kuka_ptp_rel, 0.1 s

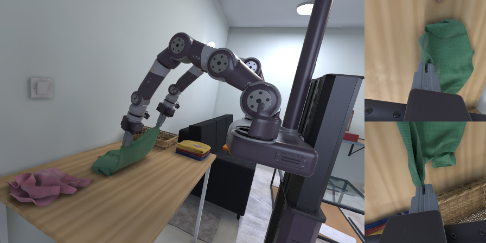R joints -6 29 41 68 0 24 -82, 575 -132 225, 31 4 -95, 95 -4 31, 3. L joints -6 55 5 86 0 18 84, 584 135 171, 27 -3 -96, 94 -20 27, 2. Torso joints 812. Base. Camera 70 758 463, 37 -91 -19, -91 -40 14

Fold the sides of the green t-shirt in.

R: PTP_REL {A1 -0.17, A2 0.29, A3 0.83, A4 0.75, A5 -0.06, A6 0.28, A7 0.24}
R: GRIP(3.0)
L: PTP_REL {A1 -0.18, A2 0.35, A3 0.60, A4 0.86, A5 -0.16, A6 -0.25, A7 0.32}
L: GRIP(3.3)
SET_torso({t1 -1.0})
